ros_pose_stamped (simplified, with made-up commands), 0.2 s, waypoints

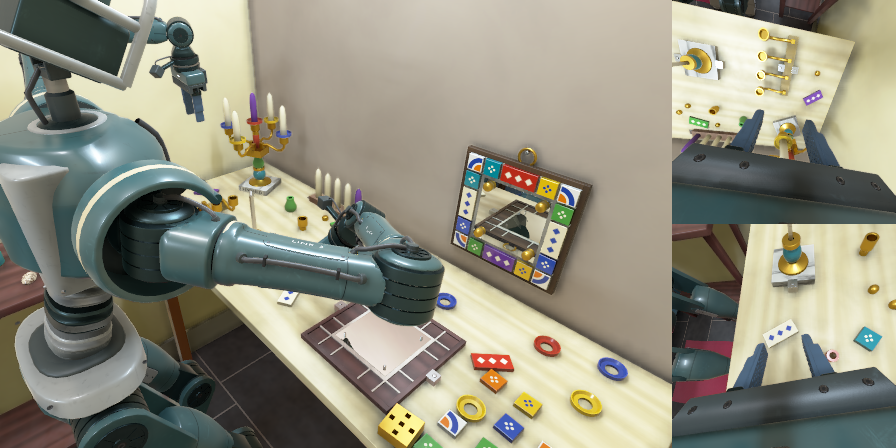R 393 -100 116, -14 62 -77, 98 21 0, 49. L 403 412 331, 5 6 -100, 6 100 7, 55. Base. Camera -93 -714 707, 57 63 -53, 74 -67 1
right_pose: {position: {x: 0.3935, y: -0.1005, z: 0.1162}, orientation: {x: -0.591, y: -0.732, z: -0.212, w: 0.266}}
right_gripper: {position: 0.0488}
left_pose: {position: {x: 0.4034, y: 0.4124, z: 0.3308}, orientation: {x: 0.030, y: 0.999, z: 0.032, w: 0.023}}
left_gripper: {position: 0.0551}
base: {forward: 0.0000, left: 0.0000, turn_left: 0.000}

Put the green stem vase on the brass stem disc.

right_pose: {position: {x: 0.3935, y: -0.1006, z: 0.1166}, orientation: {x: -0.591, y: -0.732, z: -0.212, w: 0.266}}
left_pose: {position: {x: 0.3907, y: 0.4460, z: 0.3208}, orientation: {x: 0.056, y: 0.997, z: 0.045, w: 0.031}}
